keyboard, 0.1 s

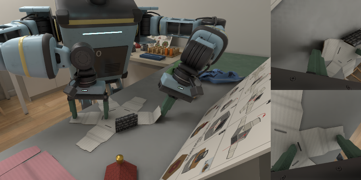R -160 322 470, -3 100 0, -100 -3 1, 99. L 91 306 464, -40 92 0, -91 -40 2, 0. Base. Camera 337, -1 44 90, 100 1 0

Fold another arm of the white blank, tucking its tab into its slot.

-
